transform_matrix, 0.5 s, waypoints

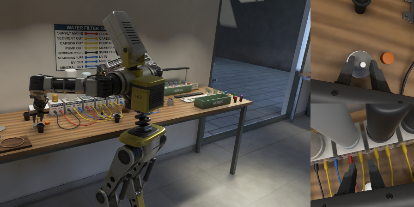R 540 -210 162, 46 -16 -87, -33 -94 0, 24. L 594 234 52, 47 -16 -87, -33 -94 0, 31. Base. Camera -863 1154 727, 52 -80 -31, -82 -56 7
right matrix: 0.821 -0.335 0.462 0.540 -0.292 -0.942 -0.162 -0.210 0.490 -0.002 -0.872 0.162; gripper: 0.024
left matrix: 0.817 -0.332 0.471 0.594 -0.289 -0.943 -0.164 0.234 0.499 -0.002 -0.867 0.052; gripper: 0.031
base: 0.000 0.000 0.000

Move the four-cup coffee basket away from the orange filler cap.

right matrix: 0.821 -0.335 0.463 0.540 -0.293 -0.942 -0.162 -0.209 0.490 -0.002 -0.872 0.162
left matrix: 0.817 -0.332 0.472 0.594 -0.289 -0.943 -0.164 0.234 0.500 -0.002 -0.866 0.052; gripper: 0.027
